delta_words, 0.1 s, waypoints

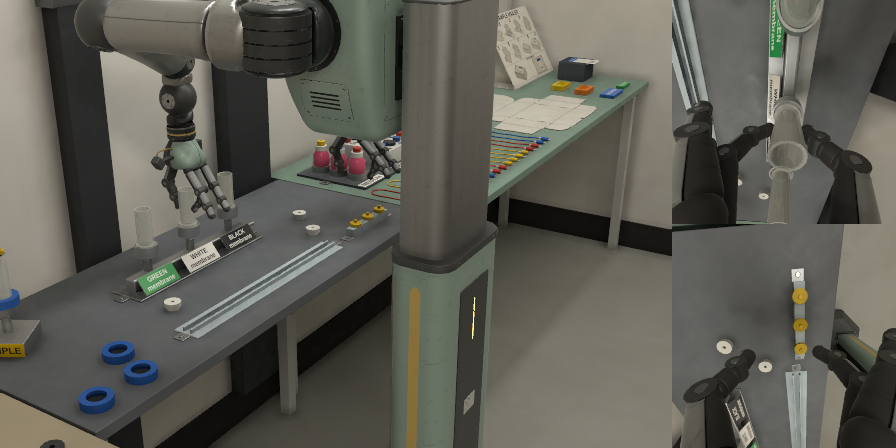R 41 668 1989, 2 100 -1, 84 -2 -55, 66, tips 0 -43 145, 23 103 129, 0 41 146, -23 102 129. L -326 663 1759, 2 100 -1, -84 2 54, 27, tips 0 27 144, 23 -85 143, 0 -17 146, -23 -88 141. Base. Camera 806, 0 38 93, 100 1 0

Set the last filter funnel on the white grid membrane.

R right 0 tipaway 0 open 1t500501500i500501500m500500500r500500500 L down 2 tipaway 0 close 14t500482494i500500500m500525489r500499500 B499500500
